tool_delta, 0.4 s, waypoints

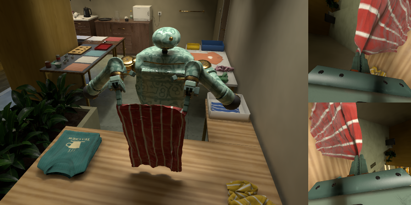R -164 516 856, 14 64 -75, -11 -74 -66, 3. L 141 518 805, -24 67 -70, 11 74 67, 2. Base. Camera 1801, 0 51 86, 100 0 0

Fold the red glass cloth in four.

R488541545499499501503 L491460547501497501498 B500500500
